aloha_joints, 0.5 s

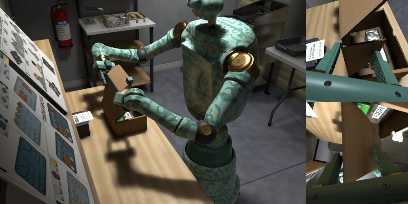R joints 45 41 -19 90 -112 110 56, 507 -213 176, 0 84 -53, -90 -23 -37, 58. L joints 61 25 -50 93 -109 77 89, 510 -15 178, -1 -85 -53, -89 24 -38, 58. Torso joints 309. Base. Camera 827 1051 867, -34 -78 -53, -91 41 0
[1.057, 0.441, -0.865, 1.630, -1.899, 1.350, 1.558, 0.53, 0.788, 0.718, -0.331, 1.567, -1.955, 1.918, 0.981, 0.53, 0.309, 0.000, 0.000, 0.000]

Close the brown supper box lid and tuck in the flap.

[0.920, 0.483, -0.876, 1.732, -1.940, 1.267, 1.620, 0.53, 0.590, 0.734, -0.269, 1.669, -1.945, 1.839, 1.008, 0.52, 0.308, 0.000, 0.000, 0.000]
